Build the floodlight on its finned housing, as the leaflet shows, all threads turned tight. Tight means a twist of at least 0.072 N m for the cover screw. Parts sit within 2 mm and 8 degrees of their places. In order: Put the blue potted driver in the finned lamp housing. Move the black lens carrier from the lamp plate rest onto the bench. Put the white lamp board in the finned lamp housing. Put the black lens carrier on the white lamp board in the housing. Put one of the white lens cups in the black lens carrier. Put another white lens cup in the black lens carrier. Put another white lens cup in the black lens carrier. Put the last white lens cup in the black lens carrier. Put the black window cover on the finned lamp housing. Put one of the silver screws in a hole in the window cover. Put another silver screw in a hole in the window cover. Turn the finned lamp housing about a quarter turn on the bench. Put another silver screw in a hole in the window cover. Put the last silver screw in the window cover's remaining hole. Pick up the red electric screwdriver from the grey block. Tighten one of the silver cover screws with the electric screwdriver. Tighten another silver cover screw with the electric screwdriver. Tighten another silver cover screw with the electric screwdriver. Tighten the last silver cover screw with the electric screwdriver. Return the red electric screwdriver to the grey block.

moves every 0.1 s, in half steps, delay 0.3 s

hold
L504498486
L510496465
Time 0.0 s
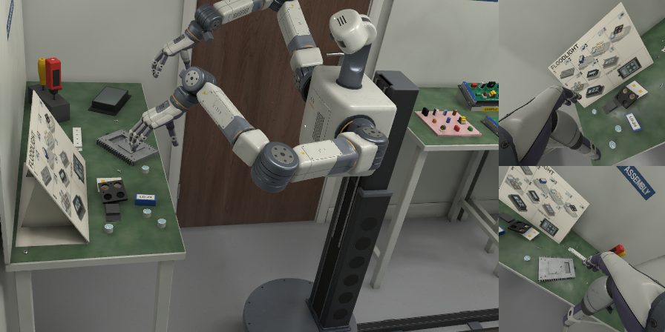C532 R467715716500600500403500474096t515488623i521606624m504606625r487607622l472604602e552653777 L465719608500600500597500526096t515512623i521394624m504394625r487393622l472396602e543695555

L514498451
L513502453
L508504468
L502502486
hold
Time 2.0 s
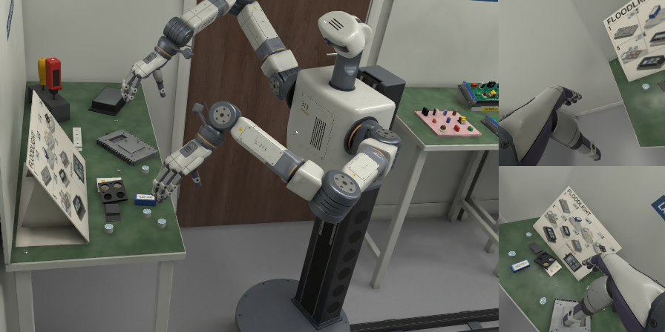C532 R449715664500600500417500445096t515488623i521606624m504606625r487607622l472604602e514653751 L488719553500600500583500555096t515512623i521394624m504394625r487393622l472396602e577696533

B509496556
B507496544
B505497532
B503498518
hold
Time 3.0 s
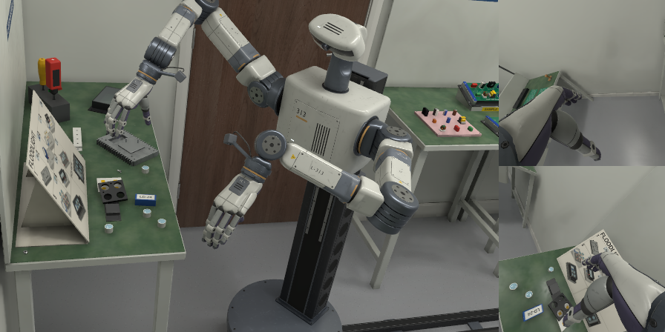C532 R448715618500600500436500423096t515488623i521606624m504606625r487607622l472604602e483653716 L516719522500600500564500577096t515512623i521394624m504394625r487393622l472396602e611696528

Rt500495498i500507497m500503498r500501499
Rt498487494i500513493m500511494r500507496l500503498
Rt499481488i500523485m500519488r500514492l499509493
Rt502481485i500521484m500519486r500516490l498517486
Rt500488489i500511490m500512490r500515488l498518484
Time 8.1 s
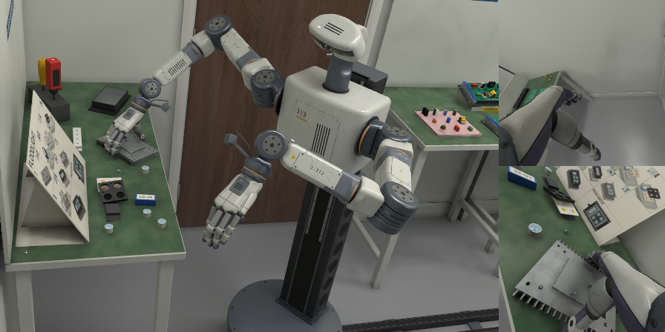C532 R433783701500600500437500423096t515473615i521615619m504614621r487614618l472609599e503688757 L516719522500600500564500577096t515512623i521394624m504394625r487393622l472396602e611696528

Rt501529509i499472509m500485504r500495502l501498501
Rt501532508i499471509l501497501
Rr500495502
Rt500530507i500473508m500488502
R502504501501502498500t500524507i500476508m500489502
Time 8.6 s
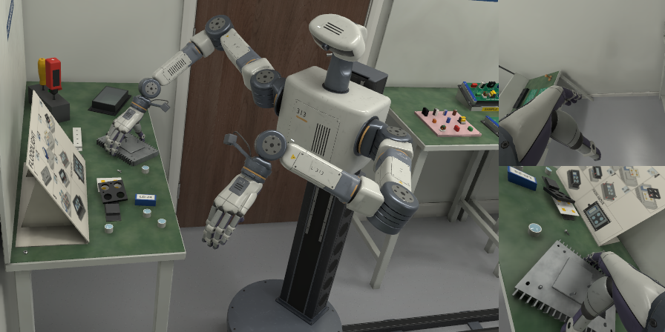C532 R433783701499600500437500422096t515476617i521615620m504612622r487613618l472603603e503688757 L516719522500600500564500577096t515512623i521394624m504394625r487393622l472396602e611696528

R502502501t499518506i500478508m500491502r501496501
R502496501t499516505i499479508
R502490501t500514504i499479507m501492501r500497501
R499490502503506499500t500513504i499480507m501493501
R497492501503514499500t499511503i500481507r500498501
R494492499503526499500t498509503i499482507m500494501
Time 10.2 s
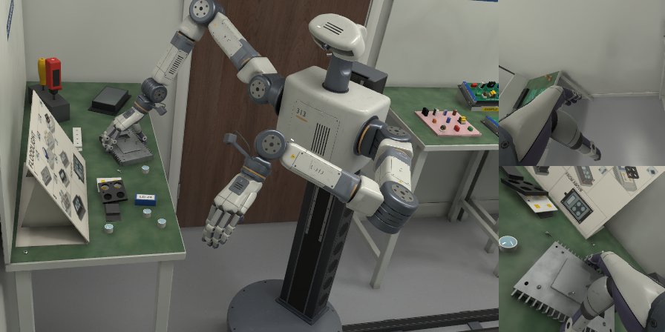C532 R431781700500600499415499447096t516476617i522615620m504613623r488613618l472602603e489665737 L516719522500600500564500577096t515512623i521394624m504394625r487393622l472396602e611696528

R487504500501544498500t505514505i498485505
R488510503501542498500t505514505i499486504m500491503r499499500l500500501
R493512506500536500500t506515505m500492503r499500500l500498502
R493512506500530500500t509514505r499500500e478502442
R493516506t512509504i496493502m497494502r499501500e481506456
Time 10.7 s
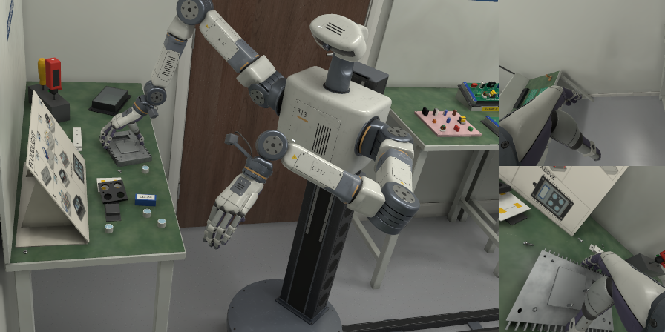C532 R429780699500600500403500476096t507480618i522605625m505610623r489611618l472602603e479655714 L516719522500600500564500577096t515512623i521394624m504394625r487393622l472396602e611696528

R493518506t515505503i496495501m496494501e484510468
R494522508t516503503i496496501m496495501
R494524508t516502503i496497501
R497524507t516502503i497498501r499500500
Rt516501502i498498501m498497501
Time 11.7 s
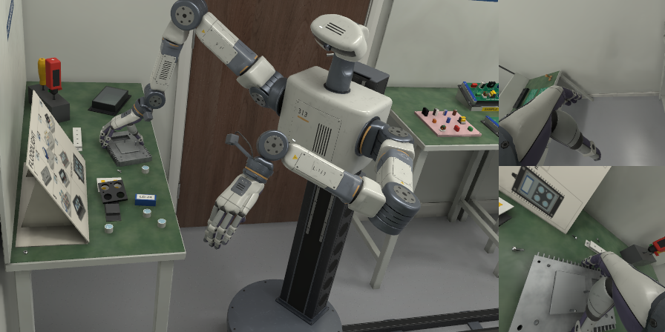C532 R428780699501600502401501489096t499478615i523605624m506610624r489616616l472600605e475655702 L517719522500600500564500577096t515512623i521394624m504394625r487393622l472396602e611696528

Rt515492497i498516491m498514490r499508494l498520485
Rt513492496i500519487m499511492r500508494l499518486
Rt513493496m500510492r500507495
Rt517494496l500505495
Rt517496496l499503496
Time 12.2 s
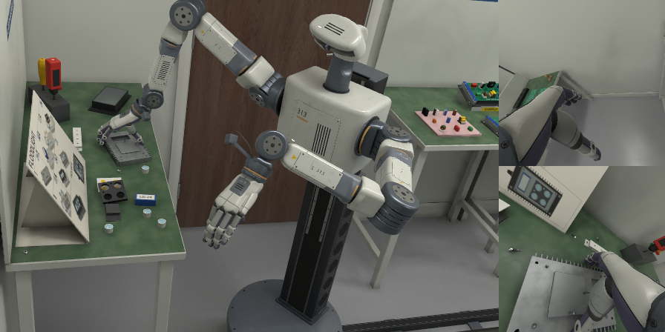C532 R427781700502600502401502490096t501473613i521617618m504620617r488622612l471614596e475655701 L516719522500600500564500577096t515512623i521394624m504394625r487393622l472396602e611696528

Rt516498497r500500499
Rt511501499
hold
Rt506502501
Rt505502502
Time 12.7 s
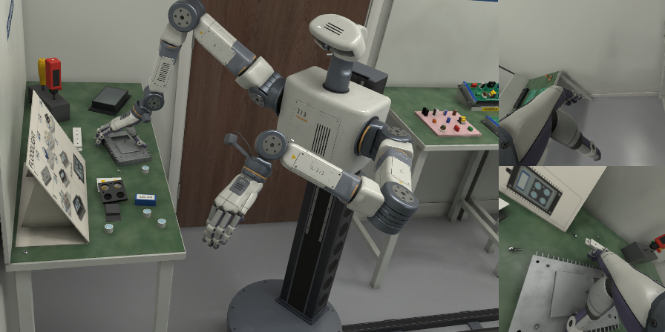C532 R428783700501600500400501491096t517464606i521626611m504626611r488627608l471620589e474656702 L516719522500600500564500577096t515512623i521394624m504394625r487393622l472396602e611696528

Rt504502502
R502502501t503503503 L504502500
R504492502 L532506502
R504478502t502504503 L565510503
R504456502t501504503 L594512506
R504434502t498502502 L611514507
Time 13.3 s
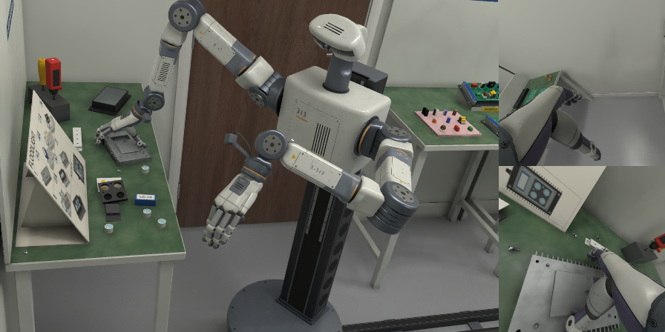C532 R428782700501600500400501491096t518464607i521626610m504626611r488627608l471620589e475656702 L517719522500600500564500577096t515512623i521394624m504394625r487393622l472396602e613696528

R502410501t496500501 L619514508
R502396501t496499500 L617514509
R501392503 L602514507
R501406503 L581510506
R499444502 L545506503e547498508
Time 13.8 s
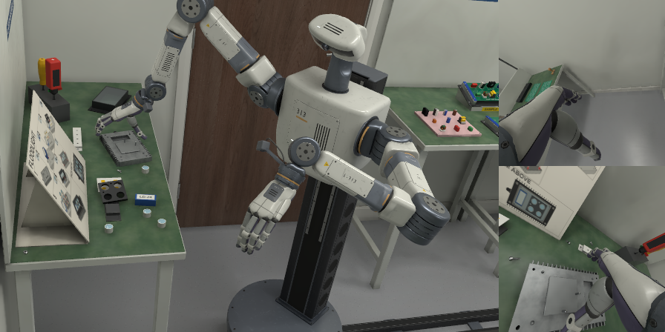C532 R428770700500600500400500492096t518469611i521626610m504626611r488627608l471620589e482646702 L539722524499600500564501577096t515512623i521394624m504394625r487393622l472396602e633700526

Le516496503
hold
hold
hold
hold
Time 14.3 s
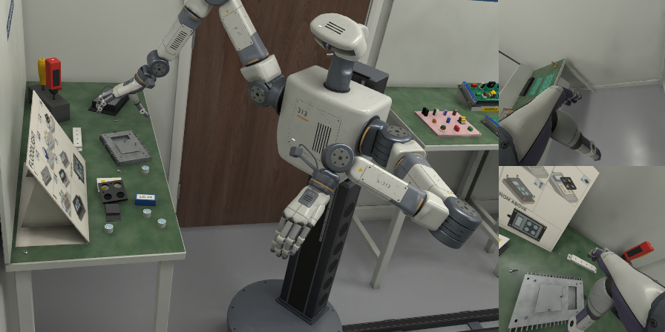C532 R428751700500600500400500492096t515468610i521626610m504626611r488627608l471620589e496634705 L556724525500600500564500577096t515512623i521394624m504394625r487393622l472396602e650701528

hold
R503500499 L502500501
hold
hold
hold
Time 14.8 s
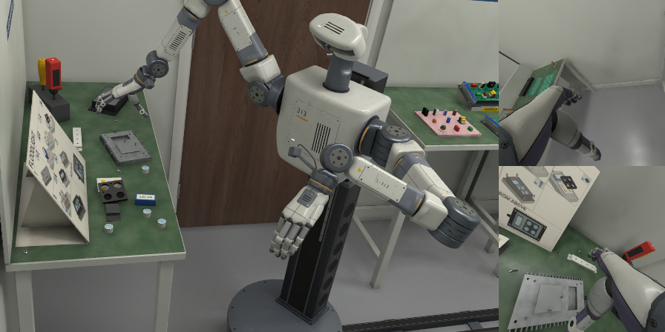C532 R428752700500600500400500492096t515468610i521626610m504626611r488627608l471620589e495635705 L556724525500600500564500577096t515512623i521394624m504394625r487393622l472396602e649701528

Ri500499501
Rt500505504i501494505m500497503r500489505l499500500
Rt501511508i502487510m501490508r500451507l501478514
Rt499517511i502485511m502484512r501421481l506438510
Rt498516509i502487508m502484510r502432458l508424480
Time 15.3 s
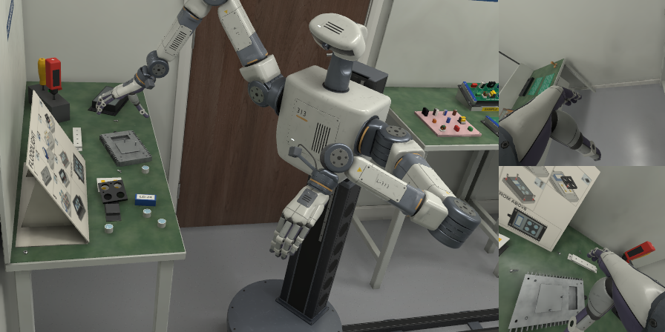C532 R428752700500600500400500492096t515468610i521626611m504626611r488627608l471620589e496634704 L556724525500600500564500577096t515512623i521394624m504394625r487393622l472396602e650701528

Rt501510505i501491505m501489506r502465458l506447458
Rt501504502i500495502r501492479l502482462
Rr501499491l501498486
Rr500500495
Rr500501497l501500498
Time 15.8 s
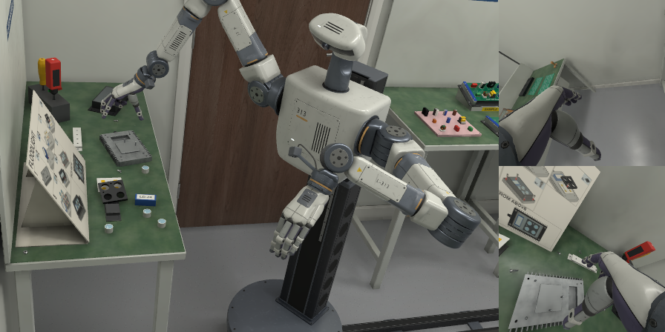C532 R428752700500600500400500492096t515487623i524607624m506607625r490540573l478539570e496634704 L556724525500600500564500577096t515512623i521394624m504394625r487393622l472396602e650701528

R501504494498498499500r500500498l500500498
R504508486497494497500
R507514475494488493500l500500498
R510520463493484492500
R513524453491480491500 L500500500
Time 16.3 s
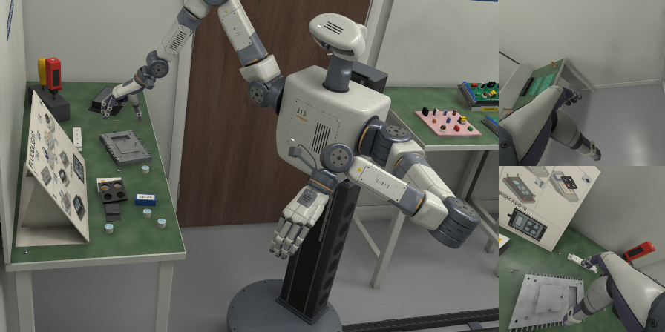C532 R428752699500600500400500492096t515488623i523604625m506606625r490541567l479539561e495635705 L556724525500600500564500577096t515512623i521394624m504394625r487393622l472396602e650701528

R513524442491474491500
R517524435489470491500
R518524427489466491500
R519524425488464492500e485558561
R519522421489462495500e483570567
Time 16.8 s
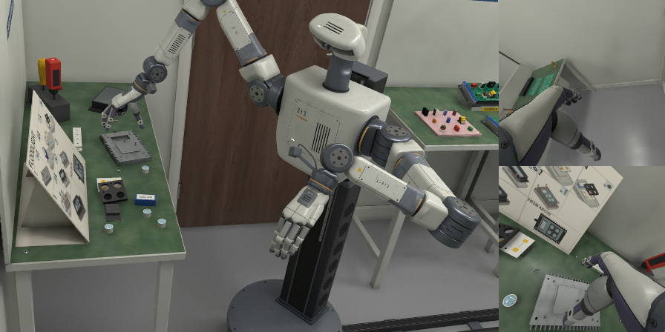C532 R431757689508600494403506476096t515488623i523604625m506606625r490540566l479539559e494639713 L556724525500600500564500577096t515512623i521394624m504394625r487393622l472396602e650701528

R518518418490462498500e481580566
R513514418492462503500e477588560
R510512416493462506500e473598554
R503506416495464511500e471606544
R498500413496468514500e470612532
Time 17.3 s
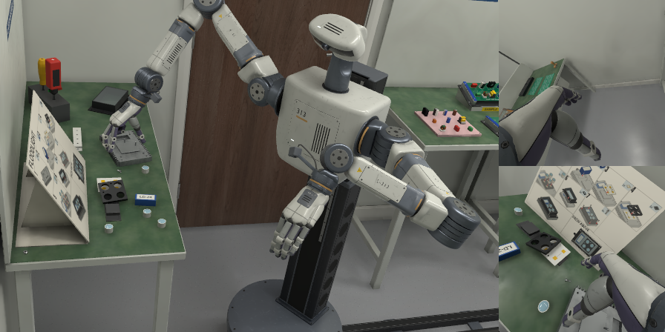C532 R436762670516598489416508447096t515488623i523604625m506606625r490540566l479539559e489654728 L556724525500600500564500577096t515512623i521394624m504394625r487393622l472396602e650702528

R497494415496476514500e471614520
R502492419498488508500e471614506
R513494429502500501500e470606493
R526500444505510494500e475586488
R537506458508518486500e479564479
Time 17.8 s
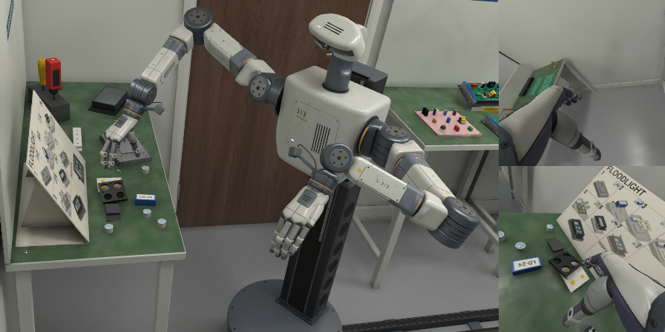C532 R437763649511599489434499425096t515488623i523604625m506606625r490540566l479539559e482681738 L556724525500600500564500577096t515512623i521394624m504394625r487393622l472396602e650702528

R544508467510524483500
R547506473512526483500
R546502477513528486500e478536470
R541496477514528489500e476528467
R534490478511528494500e475514462
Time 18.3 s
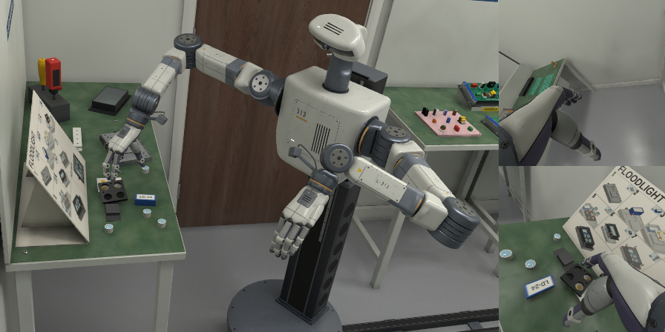C532 R444763635517598493428507431096t515488623i523604625m506606625r490540566l479539559e476701735 L556724525500600500564500577096t515512623i521394624m504394625r487393622l472396602e650702528

R529486480512526499500e475508462
R524480482512526503500e476504461
R519474487510526507500e478500457
R514472489508526510500e480494462
R509472491508524512500e481492465
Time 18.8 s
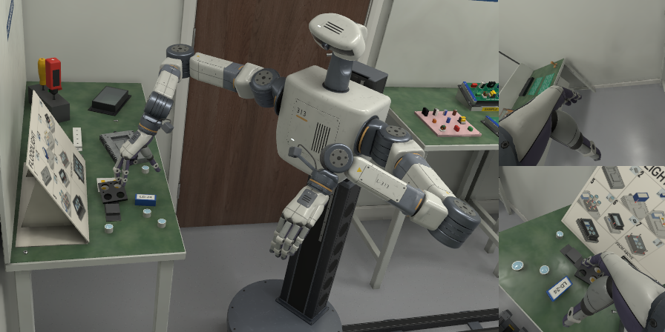C532 R454762630523597498414519452096t515488623i523604625m506606625r490540566l479539559e471707726 L556724525500600500564500577096t515512623i521394624m504394625r487393622l472396602e650701528

R506470492505524513500e483488466
R502468495504522515500e486488469
R502470496502518514500e488484473
R501474498500516513500e491484476
R501476498500514513500
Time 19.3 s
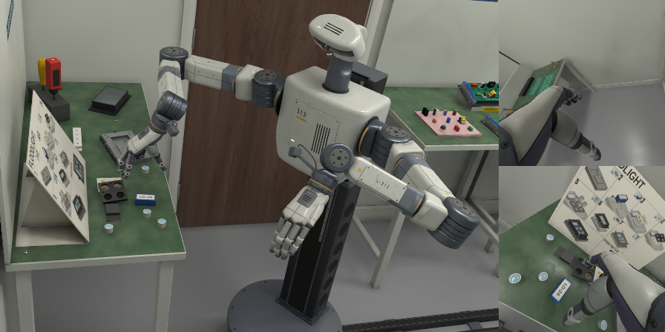C532 R457755627514599501405514474096t515488623i523604625m506606625r490540566l479539559e466706717 L556724525500600500564500577096t515512623i521394624m504394625r487393622l472396602e650702528

R500480500499512511500
R500486500501508507500
R498490499500506504500
hold
hold
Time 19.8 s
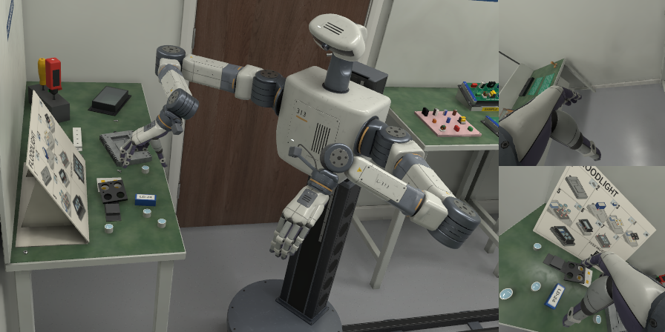C532 R457749627502600500401502487096t515488623i523604625m506606625r490540566l479539559e464703712 L556724525500600500564500577096t515512623i521394624m504394625r487393622l472396602e650702528

hold
hold
hold
R497502501
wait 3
R504524502t500510501i500495500m500490500
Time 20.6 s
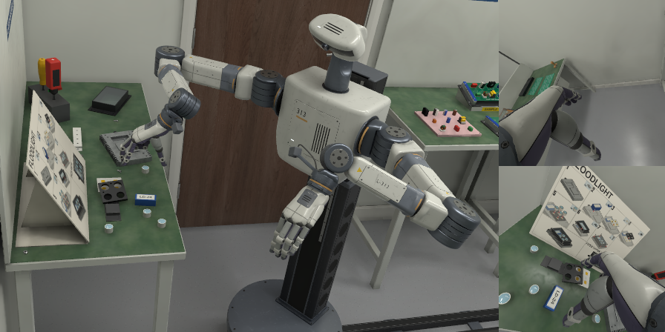C532 R456748626500600500401500490096t515488623i523604625m506606625r490540566l479539559e463703711 L556724525500600500564500577096t515512623i521394624m504394625r487393622l472396602e650702528

R510554502e500506500
R512586503i500497500m500495500
R510600502m500497500
R508594502i501504498
R505568502t500501500i501507498m500499500
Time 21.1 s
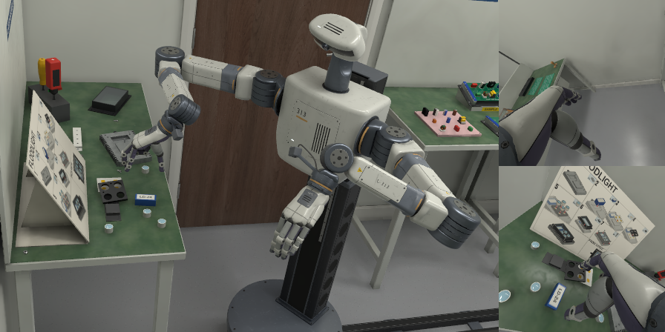C532 R457757627500600500400500490084t515497624i523596627m506598625r490540566l479539559e463704711 L556724525500600500564500577096t515512623i521394624m504394625r487393622l472396602e650701528

R502538501499500502500t500505501i500506498m500498500r500500499
Rt500500501i500504498m500499500r501500500
Rt500499500i500502498m501500500r500500501
Rm500501500r500500501
R500500500i501503498
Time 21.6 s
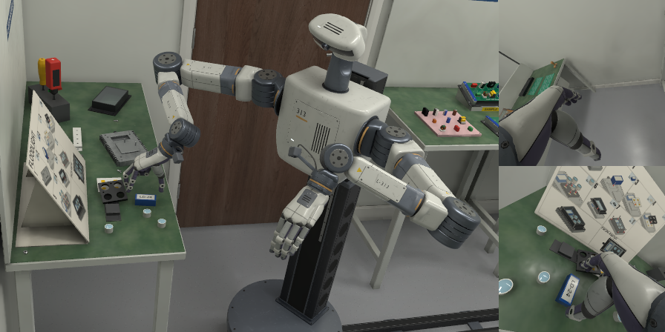C532 R458772627500600500401500490081t515500625i523597627m506595625r490540566l479539559e463709710 L556724525500600500564500577096t515512623i521394624m504394625r487393622l472396602e650701528

R501506498t500499500i501504498
R503516497
R504524495t500503500i500508498m500499500r500500499
R503530497t500509501i500505499m500496500r500500498l500500499
R501530498t500515501i500499500m500492500r500500497l501500497
R500524500t500496500i500498500m500501500r500500501l500500501
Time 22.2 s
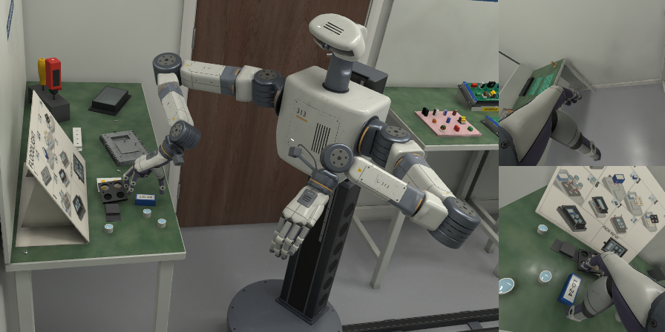C532 R459774627499600500401499490083t515498624i524597627m506596625r490540566l479539559e463710709 L556724525500600500564500577096t515512623i521394624m504394625r487393622l472396602e650701528

R500514500t500492499i500497499m500504500
Rt500490499l500500502
Rt500496499
R500500500t500505500i500497500m500494500
Rt500512500i500489500m500488500
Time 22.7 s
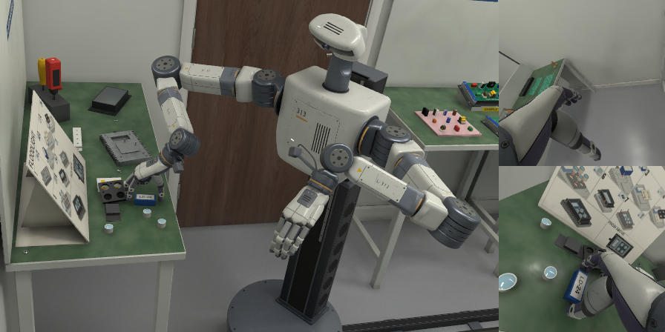C532 R459780627500600500401500490080t515500625i523596626m506595625r490540566l478539560e463712708 L556724525500600500564500577096t515512623i521394624m504394625r487393622l472396602e650701528

Rt500512500i500489500m500488500
Rt500510500i500490500m500495500
Rt500499500i500496500m500501500
Rt500502500i500499500m500498500r500500499
Rt501511499i500496499m500494499r500500497l500501498
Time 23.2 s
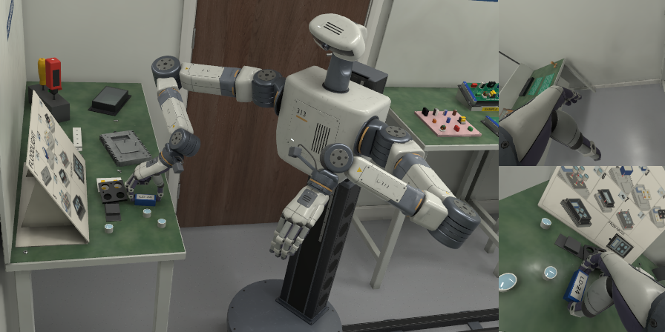C532 R459780627500600500401500490062t515508624i523585626m506585625r490540567l479539560e463712708 L556724525500600500564500577096t515512623i521394624m504394625r487393622l472396602e650701528

Rt501520498i499493499m500490498l501500497
Rt501521498i499491499m500490498r500500497l501500497
Rt501522497i499489499m500488498r500500497l501501497
Rr500500497l501500497
Rr500500497l500500498
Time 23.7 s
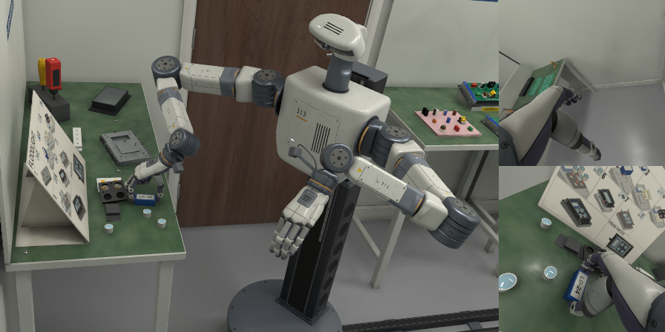C532 R459780627500600500401500490059t515510624i523584625m506584625r490540564l479539557e463712708 L556724525500600500564500577096t515512623i521394624m504394625r487393622l472396602e650701528

Rr500500497l500500498
hold
R500496500r500501497l500501498
R500488500
R500478500
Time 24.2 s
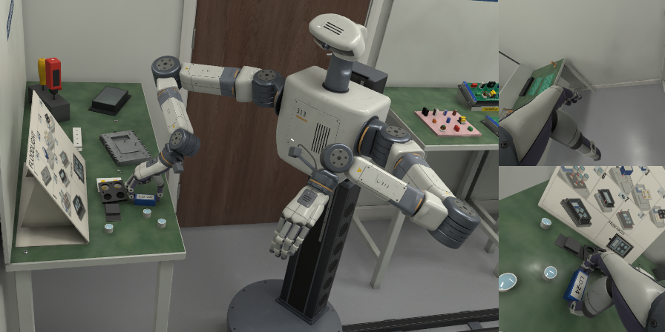C532 R459780627500600500400500490058t515510624i523584625m506584625r491540559l479540554e463712708 L556724525500600500564500577096t515512623i521394624m504394625r487393622l472396602e650701528

R500470500r499501499l500501499
R496464514501498498500
R487458534503494499500
R475456559504490502500r500502499
R466462583505488504500
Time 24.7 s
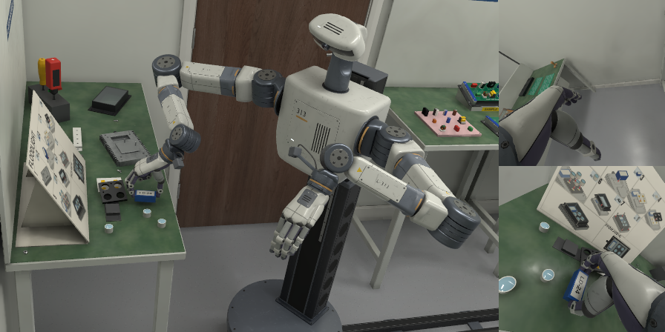C532 R459775627500600500401500490058t515510624i523584625m506584625r490541557l478541552e463711708 L556724525500600500564500577096t515512623i521394624m504394625r487393622l472396602e650701528

R460470601503486503500
R460476607504486502500
R460482607505486502500e582474608
R459486604505486504500e589480598 Le501494498
R458490606505486504500
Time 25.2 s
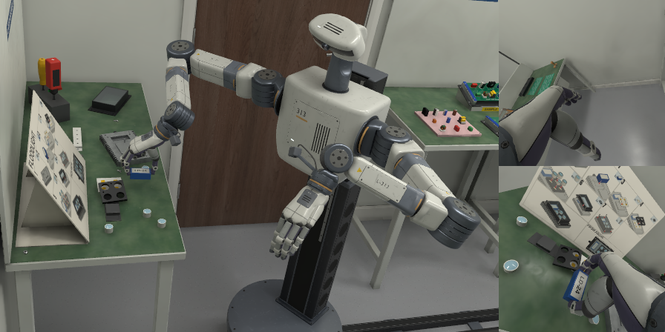C532 R451766645498600503402498480058t515510624i523584625m506584625r490543556l478541551e472704729 L556724525500600500564500577096t515512623i521394624m504394625r487393622l472396602e650702528

R457490608503486503500
R457494608503486503500
R458496606505486504500e581480548
R457500608505486504500t500521498i500489500e575480539
R457502608505486504500e565482530
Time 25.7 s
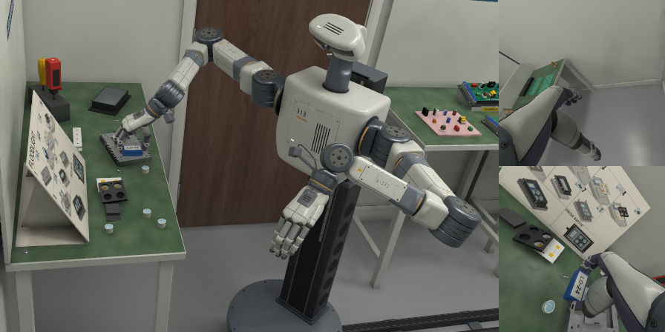C532 R441763672495600506405497468058t515510624i523584625m506584625r490543556l478541551e494698752 L556724525500600500564500577096t515512623i521394624m504394625r487393622l472396602e650701528

R457506608504486506500
R458514606504484506500
R464522593503486503500
R474528567503490503500
R485524537501494503500
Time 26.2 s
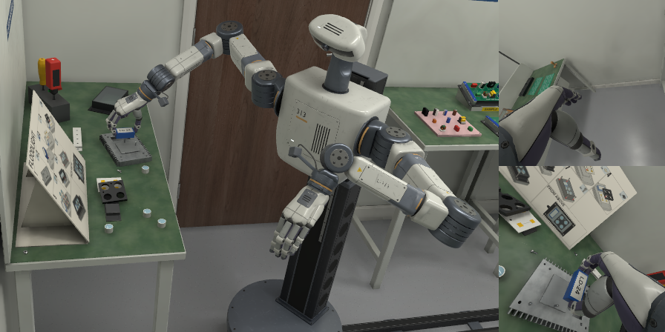C532 R429764702489599508411494455059t515509624i524583626m507583625r490543556l478541551e514691762 L556724525500600500564500577096t515512623i521394624m504394625r487393622l472396602e650701528

R493514515
hold
R501500498502500501500
R501498498
Rt502522497
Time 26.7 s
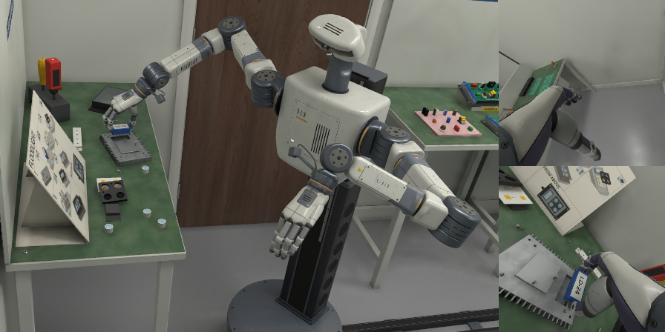C532 R425769712487599508413493451059t515509624i524583626m507583625r490543556l478541551e514689762 L556724525500600500564500577096t515512623i521394624m504394625r487393622l472396602e650701528

R500502500
R501516498497500497500e496510500
R501528498495500496500
R501526498
R500516500498502499500
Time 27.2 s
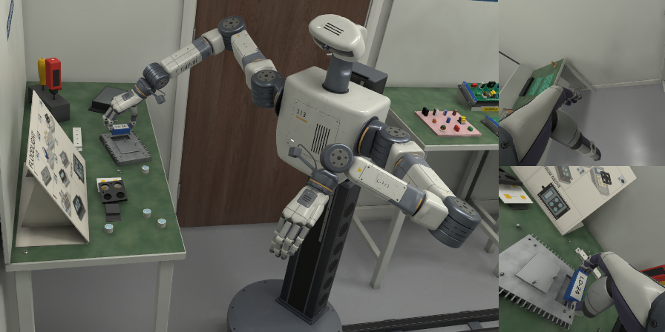C532 R425769712487599509413493451058t515510624i524583626m507583625r490543556l478541551e514689762 L556724525500600500564500577096t515512623i521394624m504394625r487393622l472396602e650701528

R500508500
R501506498
R503506497
R505502498
R510500498
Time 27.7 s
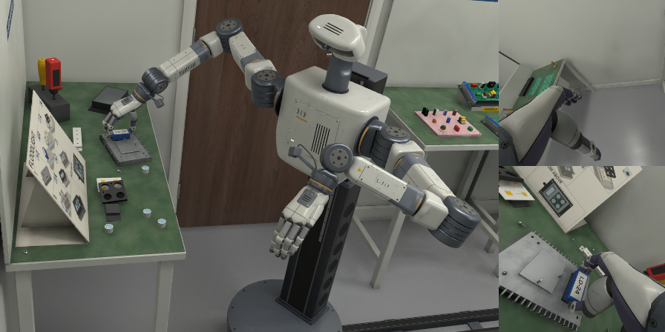C532 R425774711489599507413494452058t515510624i524583626m507583625r490543556l478541551e513691762 L556724525500600500564500577096t515512623i521394624m504394625r487393622l472396602e650701528

R510500498
R504502500494498493500
R501506503490500484500t504521497i499489499m499488498
R498508504487500481500
R497508503489500482500
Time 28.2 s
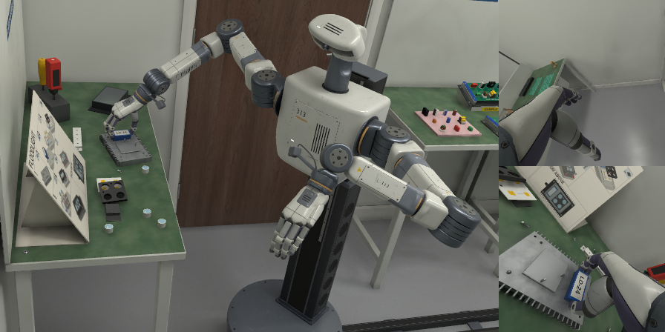C532 R426774711489599507413494452058t514510624i524584626m507584625r490543556l478541551e513691762 L556724525500600500564500577096t515512623i521394624m504394625r487393622l472396602e650701528

R497508501492500488500
R498508499
R498508499498500499500
R497508501
hold
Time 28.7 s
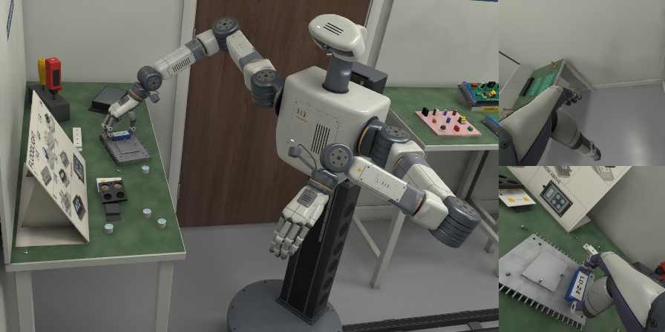C532 R425776712501600498412500452058t514510624i524584626m506584625r490543556l478541551e509690760 L556724525500600500564500577096t515512623i521394624m504394625r487393622l472396602e650701528

hold
hold
Rt503517499i499492500m500492499
Rt501506500i500497500m500497500
Rt500499500i500501500m500501500
Rt500497500i500503500m500503500
